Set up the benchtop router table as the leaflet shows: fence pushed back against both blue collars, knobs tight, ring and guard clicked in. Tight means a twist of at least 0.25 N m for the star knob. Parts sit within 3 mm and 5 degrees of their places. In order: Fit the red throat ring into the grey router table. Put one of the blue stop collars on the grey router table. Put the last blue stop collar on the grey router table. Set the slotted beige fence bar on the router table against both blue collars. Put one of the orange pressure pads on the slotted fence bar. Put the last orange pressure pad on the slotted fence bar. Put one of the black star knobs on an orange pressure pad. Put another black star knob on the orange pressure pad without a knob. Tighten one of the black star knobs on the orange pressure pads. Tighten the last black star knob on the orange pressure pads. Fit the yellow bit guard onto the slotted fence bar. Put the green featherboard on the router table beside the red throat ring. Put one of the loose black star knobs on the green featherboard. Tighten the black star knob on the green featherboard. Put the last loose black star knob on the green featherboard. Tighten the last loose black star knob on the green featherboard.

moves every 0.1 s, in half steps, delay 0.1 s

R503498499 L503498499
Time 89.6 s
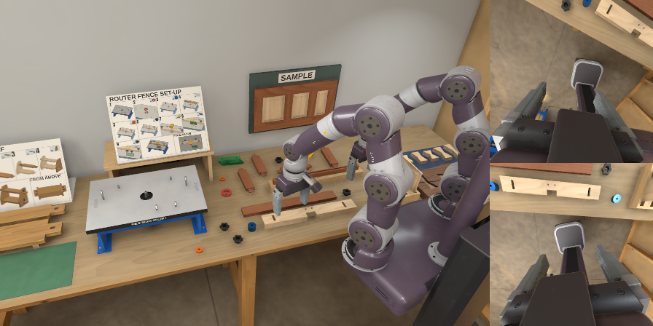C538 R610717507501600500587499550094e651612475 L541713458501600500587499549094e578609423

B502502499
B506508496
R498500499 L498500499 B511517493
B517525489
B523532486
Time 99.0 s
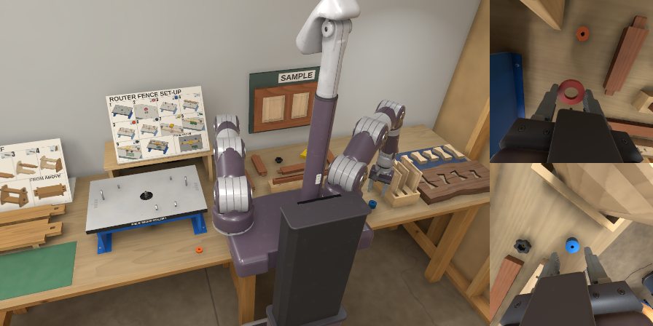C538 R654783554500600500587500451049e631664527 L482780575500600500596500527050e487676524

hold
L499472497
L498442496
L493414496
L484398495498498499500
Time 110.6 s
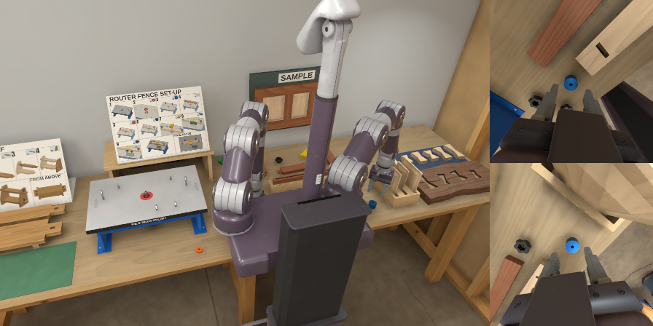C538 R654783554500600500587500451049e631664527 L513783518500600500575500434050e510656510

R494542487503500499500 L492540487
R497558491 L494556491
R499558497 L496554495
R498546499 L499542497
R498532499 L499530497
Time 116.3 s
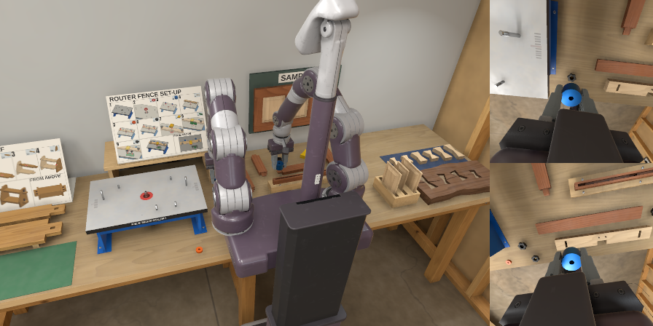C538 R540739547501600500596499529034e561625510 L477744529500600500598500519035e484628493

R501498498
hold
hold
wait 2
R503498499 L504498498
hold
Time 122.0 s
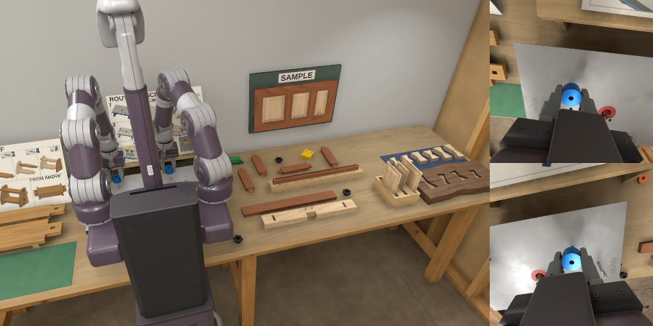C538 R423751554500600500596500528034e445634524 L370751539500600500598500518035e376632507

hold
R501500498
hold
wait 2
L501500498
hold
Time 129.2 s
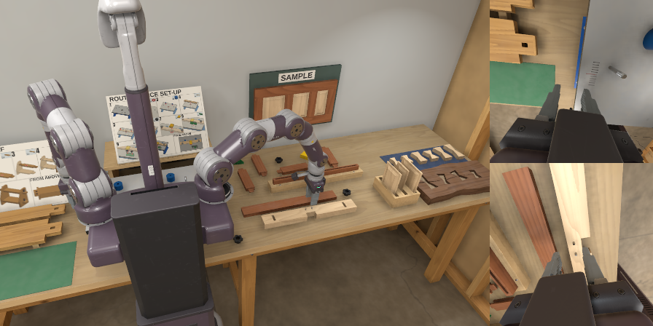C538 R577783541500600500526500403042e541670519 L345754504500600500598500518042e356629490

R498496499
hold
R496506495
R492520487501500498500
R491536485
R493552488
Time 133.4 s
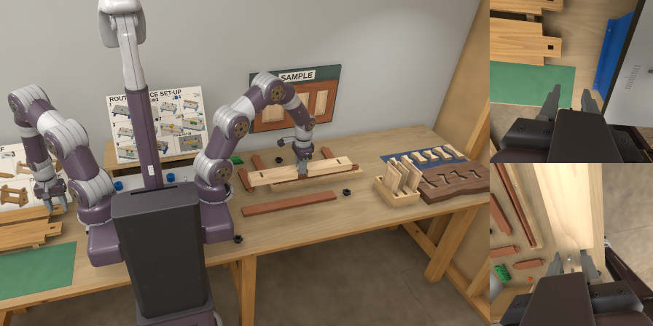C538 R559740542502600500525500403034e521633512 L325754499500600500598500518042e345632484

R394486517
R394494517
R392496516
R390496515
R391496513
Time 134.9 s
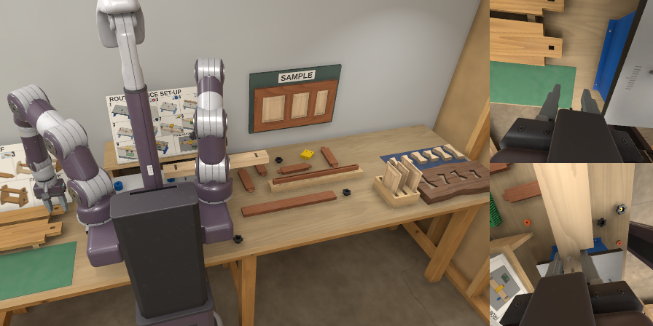C538 R472738551502600500525500403034e475620514 L325754499500600500598500518042e346632484

R394496477
R395496475
R396496473
R397496471498498503500
R395496470
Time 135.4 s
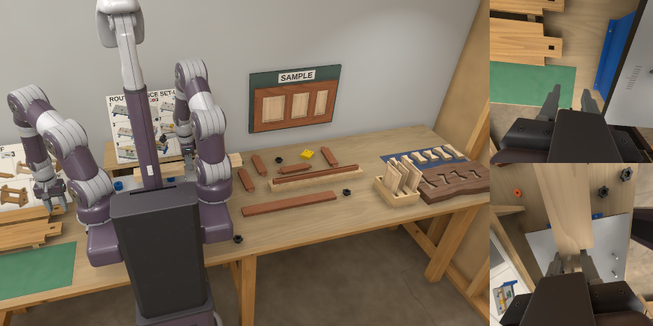C538 R443738545502600501526500403034e461621511 L325754499500600500598500518042e346632484

R395496470
R396496469
R398496470
R400496471
R403498473
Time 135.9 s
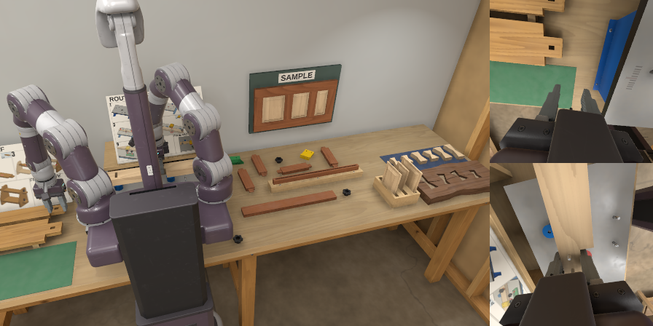C538 R415738538502600500526500403034e447624509 L325754499500600500598500518042e346632484

R420502477
R438510481
R464518489
R487520494
R498512496
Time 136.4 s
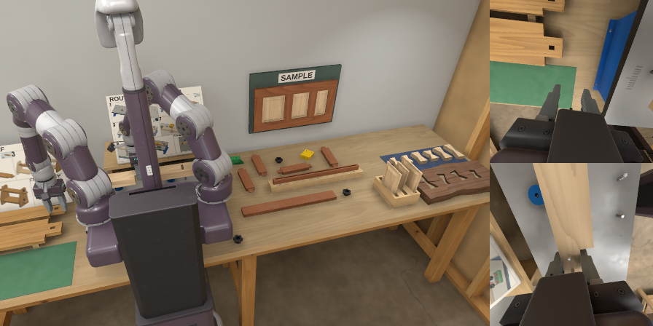C538 R398742534501600500526500404034e435630508 L325754499500600500598500518042e346632484

hold
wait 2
R503496499
hold
L507496500
hold
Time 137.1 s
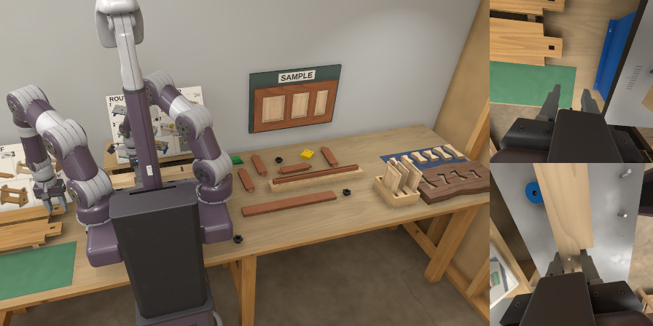C538 R398743534501600500526500404034e434631509 L325754499500600500598500518042e346632484

hold
hold
hold
hold
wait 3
R511500509
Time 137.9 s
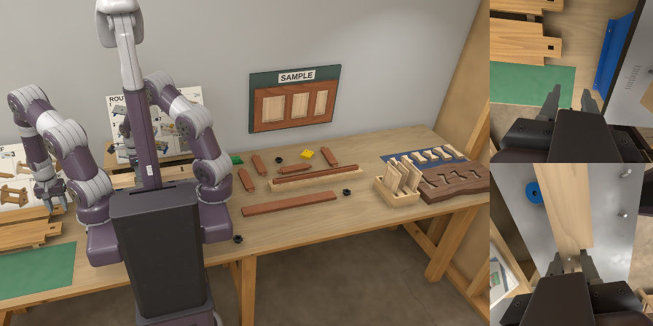C538 R398743534501600500526500404034e434631509 L326754499500600500598500518042e346631484

R517506518498498499500
R513512513
R507516504
R503516499
R501514498
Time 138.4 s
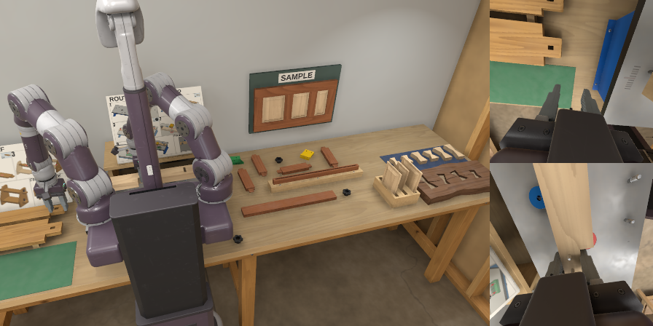C538 R400747537501600499527499404034e434633511 L326754499500600500598500518042e346631484

R502508497
hold
hold
hold
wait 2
R506494499
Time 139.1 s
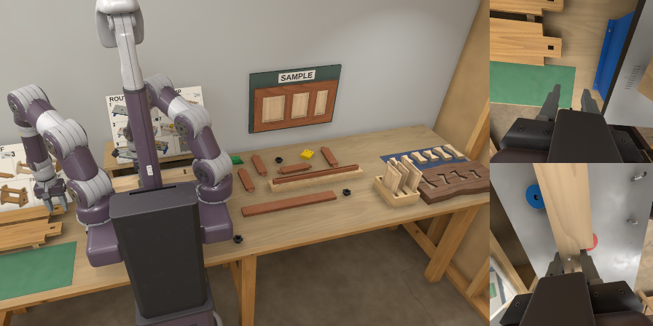C538 R400749537501600500527499404034e433635512 L326754499500600500598500518042e346631484

hold
hold
hold
R504514498
R504532498
R504536498
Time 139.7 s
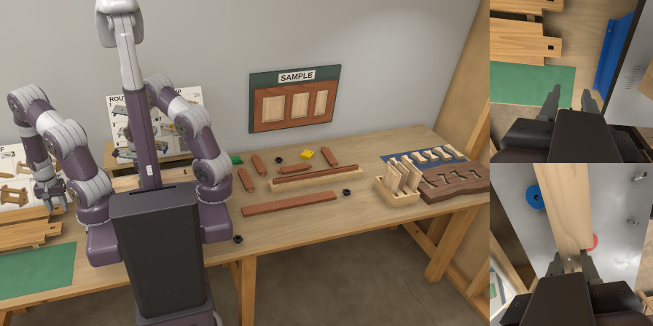C538 R400751537501600499527499404034e432636513 L326754499500600500598500518042e346631484

R503532499
R503522502
R502512504
R503504507
R502500508
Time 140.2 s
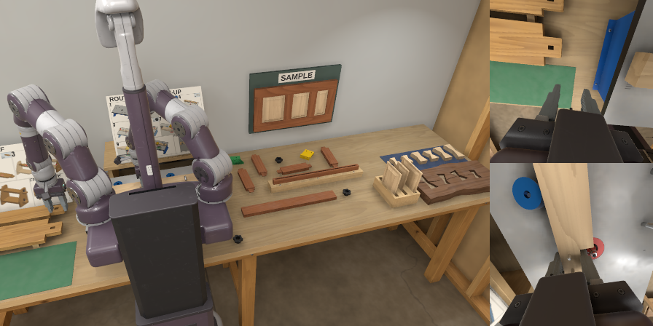C538 R400759537501600499527499404034e429641515 L325754499500600500598500518042e346631484

R500496507502500501500
R502496504
hold
hold
R503500502500500500514
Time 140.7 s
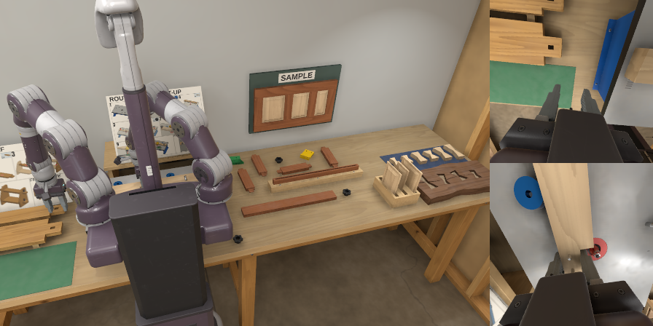C538 R400760538501600500527500404034e429642516 L325754499500600500598500518042e346631484

R503498502500500500512
hold
R501500498
R502486497 L503486499
R502460497 L506462499
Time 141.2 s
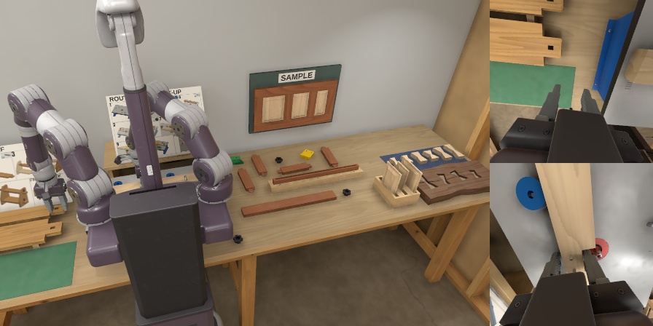C538 R400760539502600500527499404046e429642516 L326754499500600500598500518042e346631484

R506434499 L519442508
R509412504499496502500 L539430521
R520418525499482502496 L562440537
R538448556500462504500 L579466551
R550476580501450506500 L585488560
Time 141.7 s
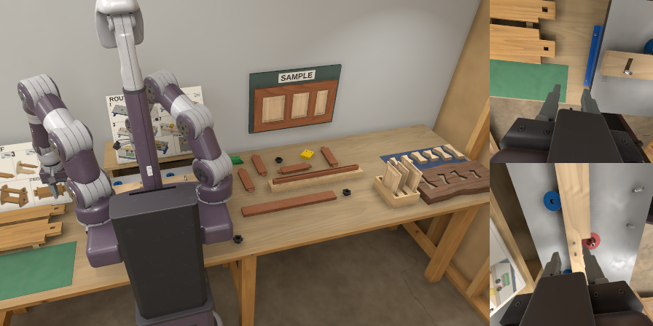C538 R403741543500600500536500407042e437631512 L335740505499600500598501518042e358622481

R554490590501444506500 L589498562
R556498591504442505500 L590500560
R558498587506442506500 L592498557
R562498585506442506500 L593498551
R564498585506442506500 L597498546502500497500
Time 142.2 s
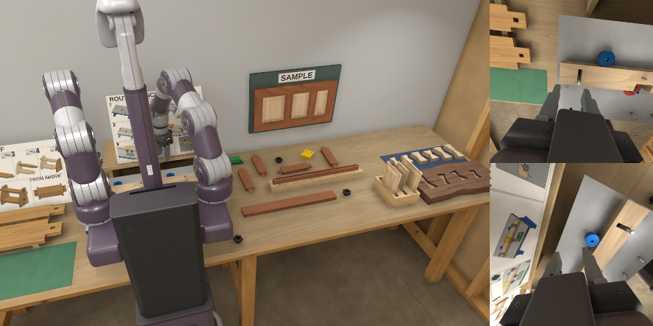C538 R417740566494600500578505438042e447632523 L358739520498600499598502518042e371621488

R569498581506440506500 L601500539
R573500576507438507500 L604500534
R581500567510438507500 L605500525
R588498559510440507500 L606500516
R592498550510440507500 L609498508502500497500
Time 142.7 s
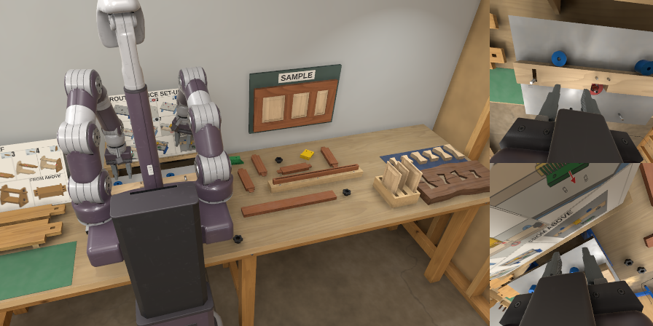C538 R438740587487599499599513490042e459636535 L385739529498600499598502518042e384622493

R594498542511440505500 L609498501
R599500535513442506500 L606500495
R600498529513442506500 L606500490
R600502526513442506500 L605500489
R595506526514444504500 L600500489
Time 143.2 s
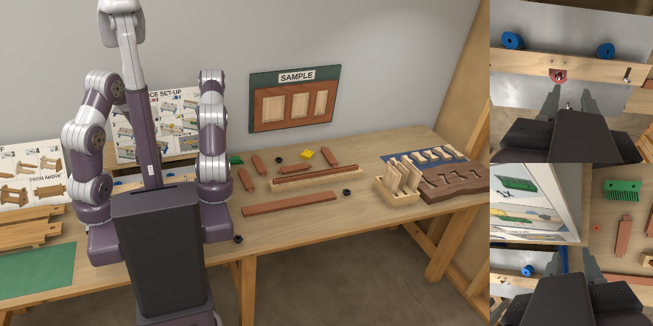C538 R464740597480598499587518545042e474640541 L413739529498600500598502518042e399623493

R577526521514444504500 L589504488
R547556512514442504500 L571510489
R520582506516442505500 L548518493
R503596502517444506500 L522526495
R498602499518446505500 L507522497
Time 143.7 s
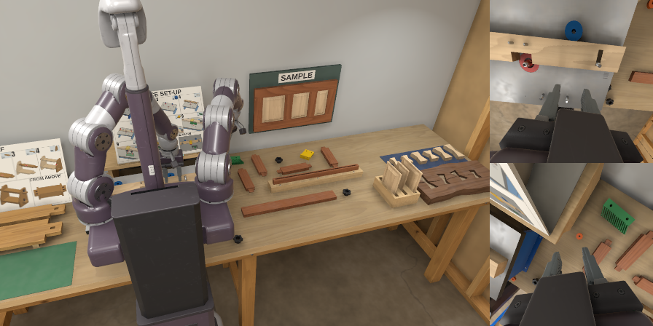C538 R479754601474597499550514586042e486651547 L432742527499600500598501518042e410626494

R497600498518448505500e509572530 L502510497499500497500e502506504
R497590498516452505500 L500500496e501502503
R498576496514460504500 Le501500503
R497558498512470503500
R497542498509478501500
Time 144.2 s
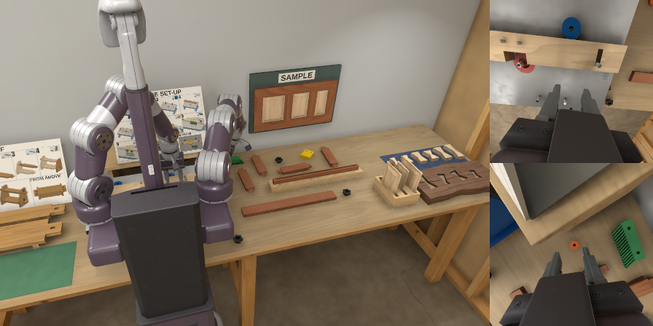C538 R478778600469595499507504600042e488670554 L432744527500600500598500518042e412628495

R497526498506488502500
hold
hold
R499498497501500498500
hold
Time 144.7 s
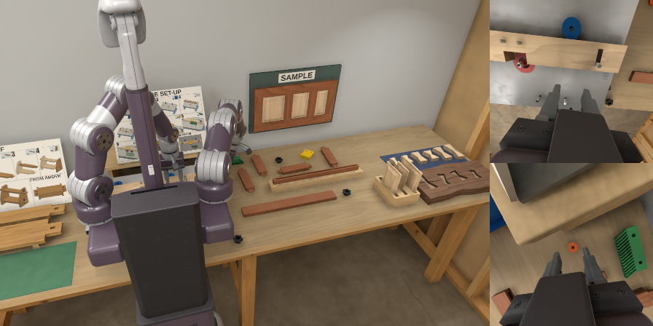C538 R478783600468595499499500600042e489676554 L432744527500600500598500518042e412628495

hold
hold
R497496498
R495496497 L495500497
hold
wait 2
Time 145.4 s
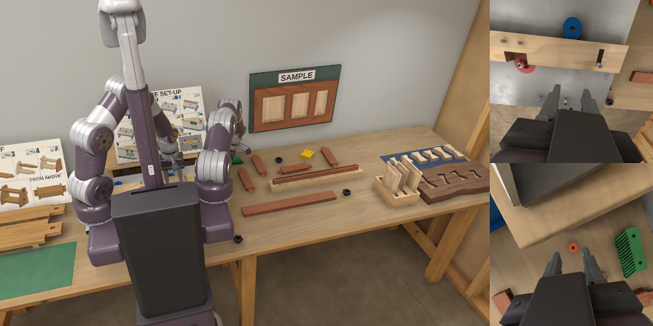C538 R478783600469595500499500600042e488675554 L432744527500600500598500518042e412628495

R490514501
R483532501
R484552499
R491562499502500501500
R497554498
